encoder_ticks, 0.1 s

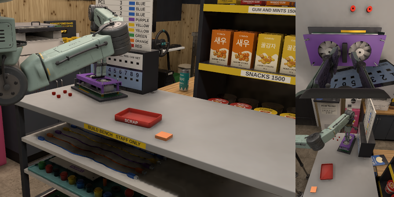R joints 17 106 -83 81 105 -99 -106, 736 248 102, 0 0 -100, 12 99 0, 34. Torso joints 619. Base. Camera -123 -876 400, 69 66 -29, 70 -72 4
2237,3259,1100,2974,3247,924,839,34,619,0,0,2048

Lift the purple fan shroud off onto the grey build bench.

2240,3248,1096,2985,3237,933,843,0,619,0,0,2048
